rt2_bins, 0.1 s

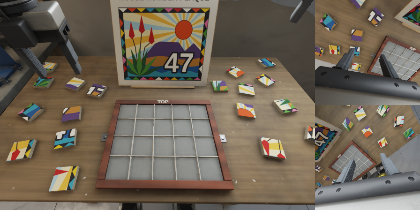R 341 -261 298, 0 0 -100, -54 -84 0, 66. L 374 216 183, 0 0 -100, 12 -99 0, 66. Base. Head -1 53. Camera 114 -1 387, 61 -1 -80, -2 -100 0

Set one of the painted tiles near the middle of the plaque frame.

0 130 119 116 127 128 118 103 127 136 112 128 128 130 103 128 128 128 128 128
